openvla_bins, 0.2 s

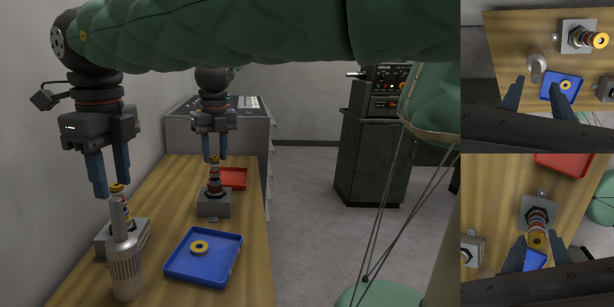R -41 8 716, 0 94 34, 91 -14 40, 36. L -189 48 432, 0 94 34, 30 -33 90, 41. Camera 414, 1 -94 -34

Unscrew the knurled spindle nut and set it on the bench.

128 128 128 128 174 145 83 128 128 128 128 128 128 94
